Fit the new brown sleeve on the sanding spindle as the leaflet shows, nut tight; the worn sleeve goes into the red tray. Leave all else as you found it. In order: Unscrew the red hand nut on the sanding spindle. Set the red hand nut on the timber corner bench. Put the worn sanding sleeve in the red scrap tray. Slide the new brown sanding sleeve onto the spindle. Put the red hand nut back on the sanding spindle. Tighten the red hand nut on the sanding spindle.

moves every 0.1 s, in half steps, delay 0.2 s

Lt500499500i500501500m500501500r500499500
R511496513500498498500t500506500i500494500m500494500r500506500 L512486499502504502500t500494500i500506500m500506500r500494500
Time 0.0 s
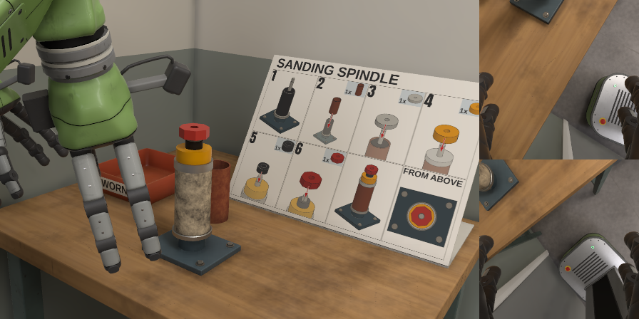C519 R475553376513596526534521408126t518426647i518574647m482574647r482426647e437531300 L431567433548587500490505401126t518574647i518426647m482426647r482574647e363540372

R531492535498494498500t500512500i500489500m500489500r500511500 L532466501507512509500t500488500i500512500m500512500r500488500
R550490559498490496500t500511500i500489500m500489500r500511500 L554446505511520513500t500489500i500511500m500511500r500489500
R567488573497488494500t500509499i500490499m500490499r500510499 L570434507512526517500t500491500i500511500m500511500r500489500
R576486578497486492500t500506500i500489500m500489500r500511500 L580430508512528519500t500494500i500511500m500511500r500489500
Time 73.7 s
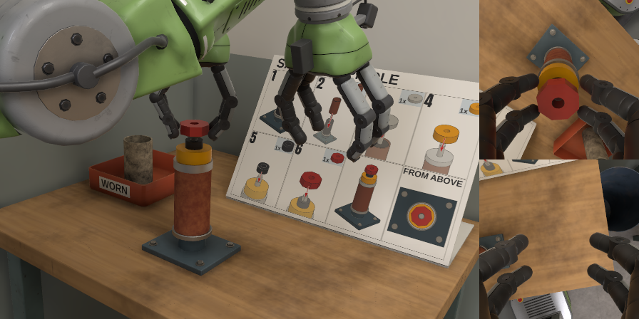C519 R534541408521595522572500431061t519462647i518538646m482538646r482462646e470513344 L489549439500600500404500474040t519528647i518472647m482472647r482528647e422497401

L498496500500390500500
L496498498500390500500
Re502498502 L496498498500392500500e500494500
L496498498500390500500
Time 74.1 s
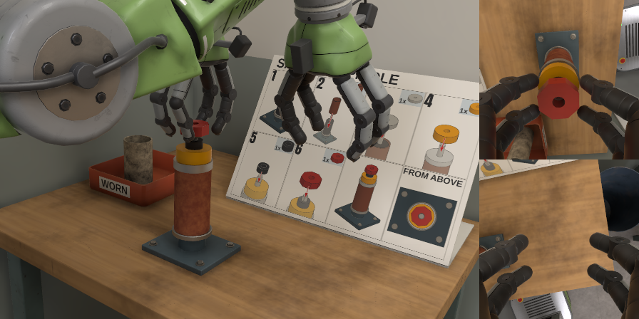C519 R534541408521595522572500431061t519462647i518538646m482538646r482462646e470513344 L489549439500600500451500413040t519528647i518472647m482472647r482528647e422493401

L496498500502390500500
L496496500502390498500
L496496498500390498500t500497500i500503500m500503500r500497500
L496496498500390500500t500491500i500508500m500509500r500491500
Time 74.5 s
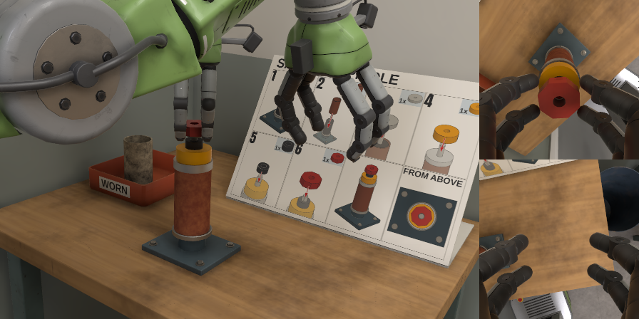C519 R534541408521595522572500431061t519462647i518538646m482538646r482462646e470512344 L489549439500600500527500404040t519528647i518472647m482472647r482528647e422491401

L498496500500398500500t500489500i500512500m500512500r500488500
L498498500500434500500t500494498i500509498m500509498r500491498
L496500500500474500500t500488494i500518492m500518492r500482492
Lt500487493i500519491m500520490r500481491e502548500
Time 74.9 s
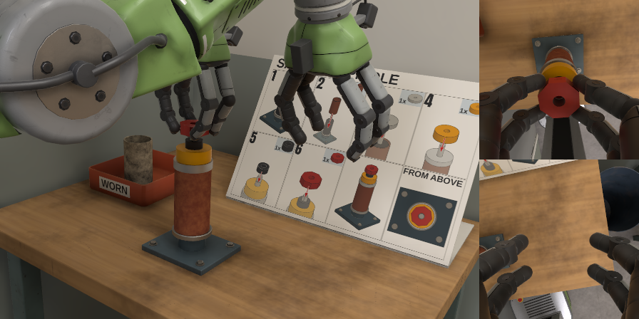C519 R534541408521595522572500431061t519462647i518538646m482538646r482462646e470512344 L489548439500600500581500441023t519519647i518481647m482480647r482519647e422486401

L496496498t500488495i500516493m500516493r500483493
Lt499486494i500520491m500519491r500479490e502548500
L496496498500508500500t499483493i500524489m500523489r500475488
L496496498500544500500t499487495i500519492m500519492r500480491
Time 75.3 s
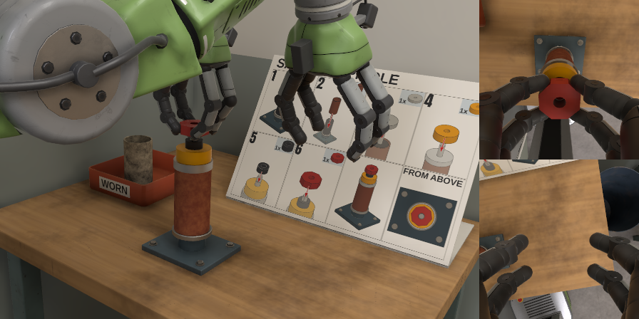C519 R534541408521595522572500431061t519462647i518538646m482538646r482462646e470512344 L489549439500600500582500443019t519518645i518483645m482483645r482518645e422487401

L496496498500584498500
L496496498500604498500t500486494i500521491m500520491r500479491
L496496498500610500500t500484492i500524488m500524488r500475488
L496496498500610500500t499481491i500528486m500527486r500472486
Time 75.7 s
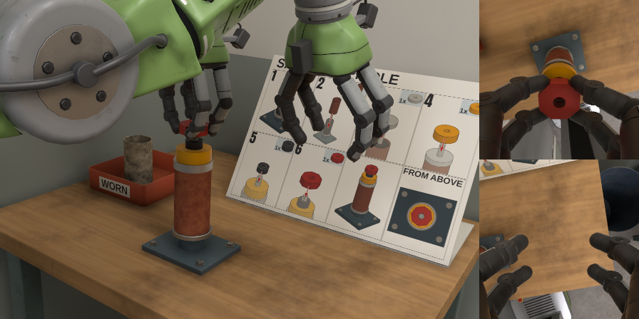C519 R534541408521595522572500431061t519462647i518538646m482538646r482462646e470512344 L489549439500600500546500411019t519518645i518482645m482483645r482518645e421489401

L496496498500610500500t499480491i500529485m500528486r500471485
L496494498500610500500t499481491
R496498498 L496494498500612500500
L496494498500610500500
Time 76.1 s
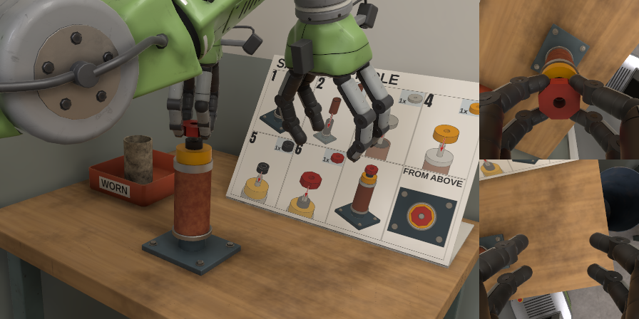C519 R534541408521595522572500431061t519462647i518538646m482538646r482462646e470512344 L489549439500600500469500405018t519517645i518483645m482483645r482517645e422493401

L496494498500610500500
L496494498498610500500
L496494498498610500500
L496494498500610500500
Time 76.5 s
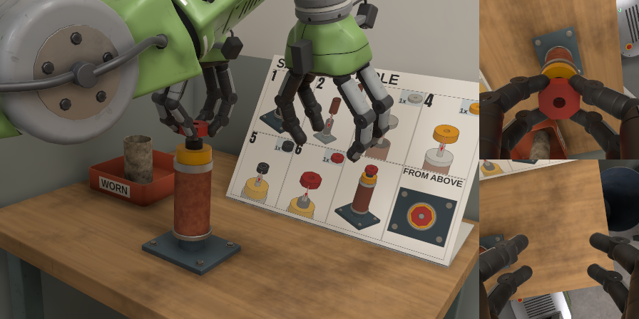C519 R534541408521595522572500431061t519462647i518538646m482538646r482462646e470512344 L489549439500600500410500456018t519517645i518483645m482483645r482517645e422496401

L494494497500610498500
L494494497500612500500
L496494498500612500500
L496494498500610500500
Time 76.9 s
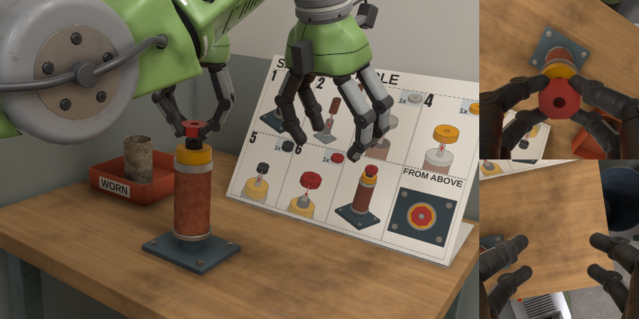C519 R534541408521595522572500431061t519462647i518538646m482538646r482462646e470512344 L489549439500600500405500532018t519517645i518483645m482483645r482517645e423500401

L494494497500610500500
L494496497500610500500
L496494498500610500500
L494494497500610500500
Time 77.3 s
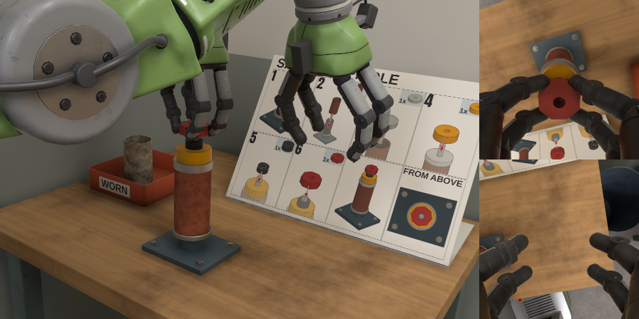C519 R534541408521595522572500431061t519462647i518538646m482538646r482462646e470512344 L489549439500600500457500590018t519517645i518483645m482483645r482517645e423502401

L494494499500610500500
L496494500500610500500
L496494500500610500500
L494494497500612500500
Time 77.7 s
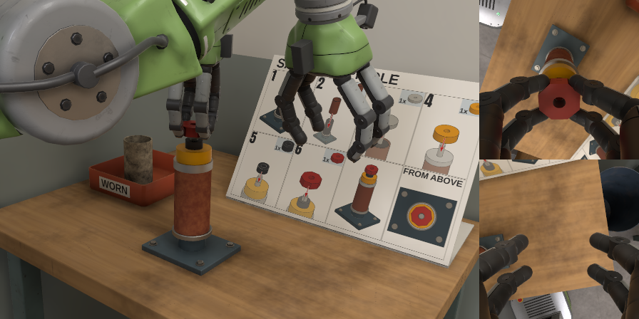C519 R534541408521595522572500431061t519462647i518538646m482538646r482462646e470512344 L489549439500600500533500594018t519517645i518483645m482483645r482517645e424505402

L496494500500612500500t499486494i501523489m501522490r501477489
L496494500500610498500t500495498i500508497m500508497r500492497
L494494497500602498500t500501500i500499500m500499500r500501500
L496496500500566500500t500501500r500501500
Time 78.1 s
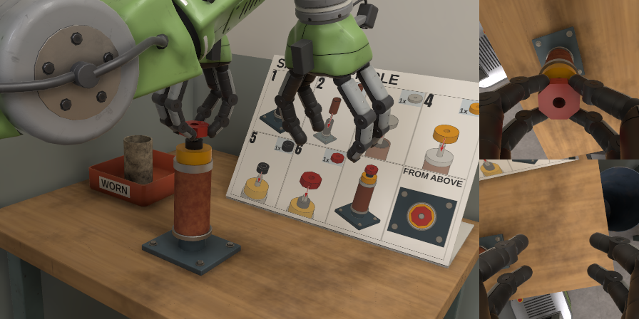C519 R534541408521595522572500431061t519462647i518538646m482538646r482462646e470512344 L489549439500600500591500542019t519517645i518482645m482483645r482518645e424507402

L496496500t500501500i500499500m500499500r500501500
L496496500500504500500t500502500i500499500m500498500r500501500
Lt500506500i500495500m500495500r500505500
Lt499508501i500493501m500492501r500507501
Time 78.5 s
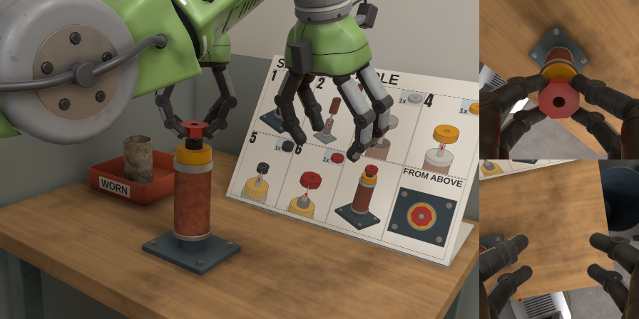C519 R534541408521595522572500431061t519462647i518538646m482538646r482462646e470512344 L489549439500600500599500514024t520520645i518480645m482480645r482520645e424507402

Lt499506501i500493501m500492501
Li500496501m500496501r500504501e504516500
Le504516500
hold
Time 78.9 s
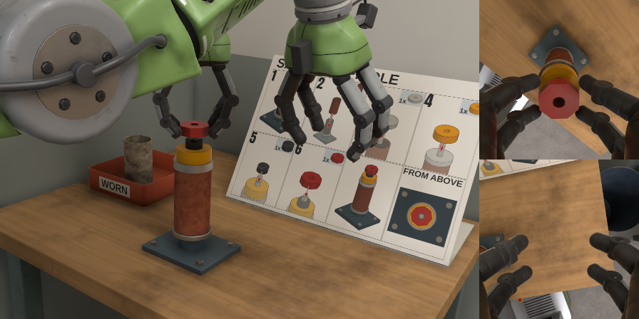C519 R534541408521595522572500431061t519462647i518538646m482538646r482462646e470512344 L489549439500600500599500514039t519527646i518472646m482472646r482527646e425507402

hold
L494498495500456500500
L494498497500412500500
L496498498502390500500
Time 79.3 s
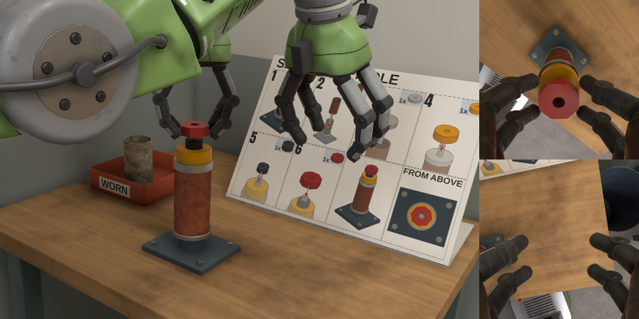C519 R534541408521595522572500431061t519462647i518538646m482538646r482462646e470512344 L489549439500600500597500525039t519527646i518472647m482472647r482528647e425507402

L496498500502390500500
L496498498500390500500
L496498498500390500500
L496498498500390500500
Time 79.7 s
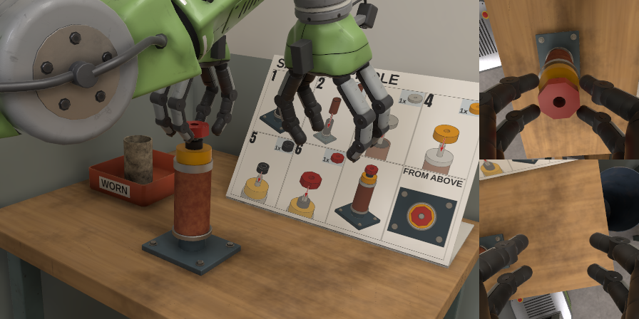C519 R534541408521595522572500431061t519462647i518538646m482538646r482462646e470512344 L489549439499600500551500586039t519527646i518472647m482472647r482528647e424505402

L496500498500390500500e498490500
L496498498502390500500
L496498498502390500500
L496496498500388500500
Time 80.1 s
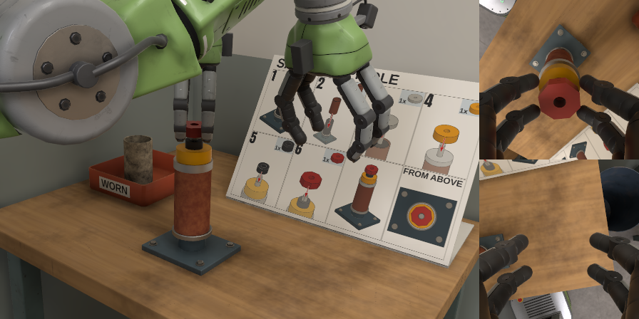C519 R534541408521595522572500431061t519462647i518538646m482538646r482462646e470512344 L489549439499600500475500597039t519527646i518472647m482472647r482528647e424502401

L496498500500388498500
L496498500500390498500e500488502
L496498500500390500500
L496498498500390500500
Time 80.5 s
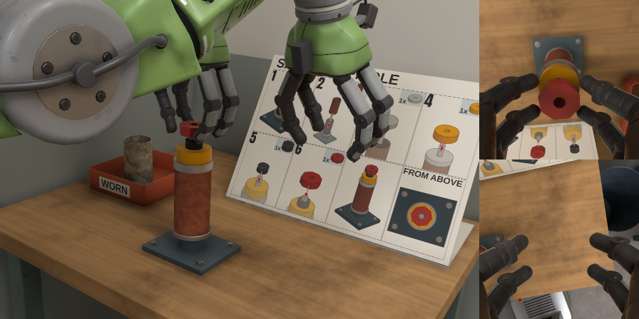C519 R534541408521595522572500431061t519462647i518538646m482538646r482462646e470512344 L489549439500600500413500549039t519527646i518472647m482472647r482528647e423499401

L496498498500390500500
L496498498500390500500
L496496498500390500500e500484500
L496498498502390500500e500498500
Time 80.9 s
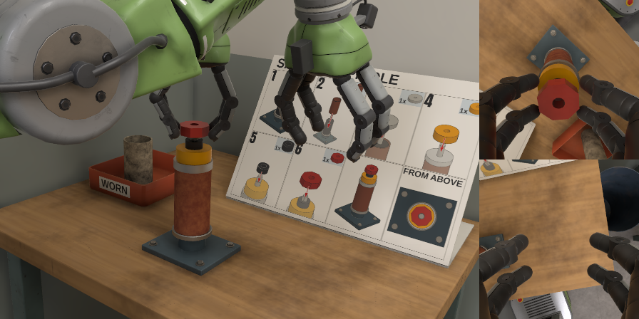C519 R534541408521595522572500431061t519462647i518538646m482538646r482462646e470512344 L489549439499600499404499473039t519527646i518472647m482472647r482528647e422494401

L496498498502390500500e500504500
L496498500500390498500e500502502
L496498500500390498500e500500502
L496500498500390500500e502498502
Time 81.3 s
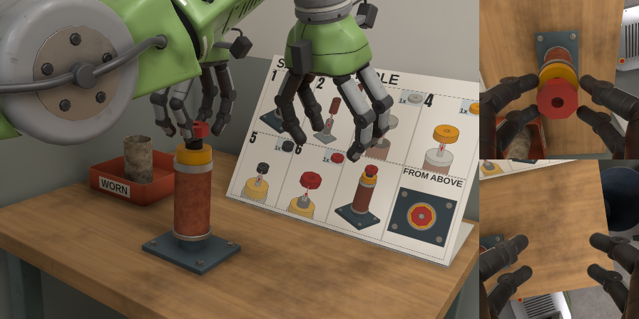C519 R534541408521595522572500431061t519462647i518538646m482538646r482462646e470512344 L489549439500600500452500412039t519527646i518472647m482472647r482528647e422494401

L496500498500388500500e500502500
L496498498500388500500e502500500
L496498498500390500500t500498501i500503500m500503500r500497500e500500500
L496498498500390500500t500493500i500508500m500508500r500492500
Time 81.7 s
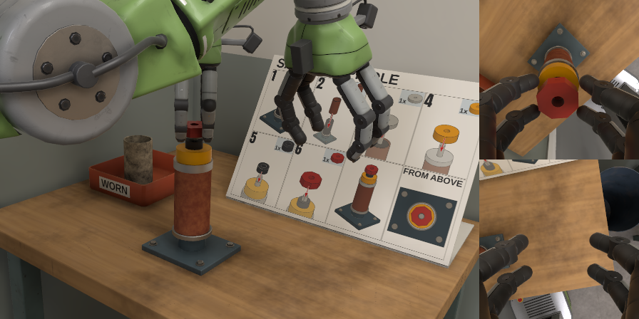C519 R534541408521595522572500431061t519462647i518538646m482538646r482462646e470512344 L489549439500600500529500404039t519527646i518472647m482472647r482528647e422495401

L496498498502396500500t500489500i500512500m500512500r500488500e500490500
L496498500502432500500t500494499i500509498m500509498r500491498
Lt500487495i500520492m500519492r500481492
Lt500479490i500531484m500529485r500471485
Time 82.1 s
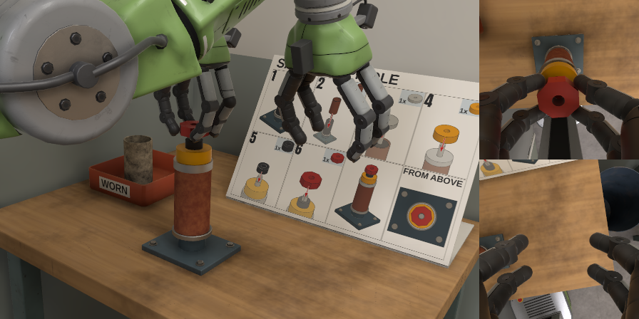C519 R534541408521595522572500431061t519462647i518538646m482538646r482462646e470512344 L489549439500600500583500444024t519520647i518480647m482481647r482518646e422493400

Lt500485494i500522490m500521491r500479491
Lt499484493i500525488m500522490r500477489
L496496498500508500500t499486493i500523489m500520491r500479490
L496496498500544500500t499486494i500522490m500519492r500480491
L496496498500584500500
